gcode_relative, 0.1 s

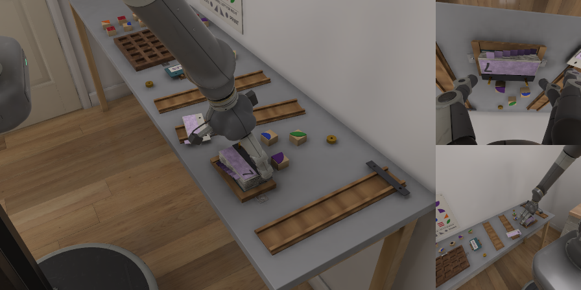R 578 -179 68, 28 7 -96, -15 99 3, 131, tips 0 -78 176, 30 114 166, 0 77 178, -30 114 166. Camera 297 -844 723, 23 72 -66, 93 -36 -7

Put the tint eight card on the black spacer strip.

G91 G1 X-3.2 Y13.1 Z12.8 A-0.2 B1.0 C-1.1 S133.8
M100 (index) 0.0 1.2 -1.3
M100 (ring) 0.0 2.8 -1.3
